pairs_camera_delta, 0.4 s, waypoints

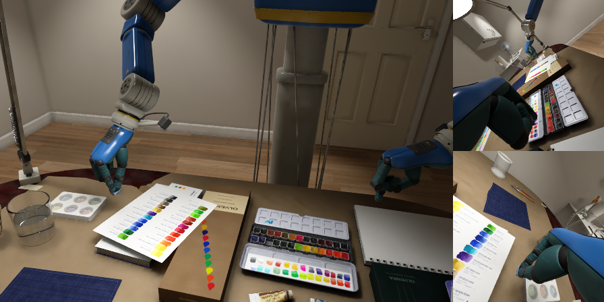R -260 80 765, -2 89 45, -64 33 -69, 0, tips 14 39 125, 16 53 126, 6 45 63. L 305 89 653, -28 86 41, 96 23 18, 0, tips 21 -44 80, 18 -48 125, 7 -44 75. Camera 506, 3 -89 -45

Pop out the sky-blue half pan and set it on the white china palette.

R: position x=-78 y=+7 z=+26 rotation rx=+0.0 ry=+3.2 rz=+1.9 thumb thumb_x=+3 thumb_y=+29 thumb_z=-13 index index_x=+5 index_y=-28 index_z=-14 middle middle_x=+0 middle_y=+0 middle_z=+0 | L: position x=+0 y=+0 z=+0 thumb thumb_x=+0 thumb_y=+0 thumb_z=+0 index index_x=+0 index_y=+0 index_z=+0 middle middle_x=+0 middle_y=+0 middle_z=+0
